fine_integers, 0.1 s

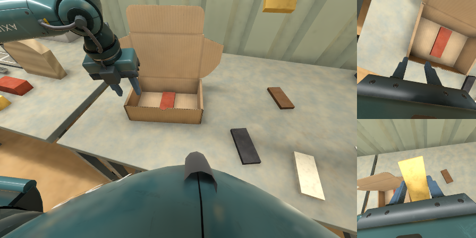R 479 -140 1227, 70 0 -71, -1 -100 0, 51. L 416 189 982, 20 -4 -98, 12 -99 7, 44. Base. Head 6 51. Camera 105 8 1257, 62 7 -78, 11 -99 0
47918,-13964,122698,29059,-126,11909,5148,41604,18897,98194,30626,2026,2982,4390,0,0,0,1067,8914

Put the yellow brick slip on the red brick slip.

47866,-13972,122754,29051,-129,11926,4235,41569,18891,98214,30624,2026,2994,4390,1098,2017,-192,1072,8903
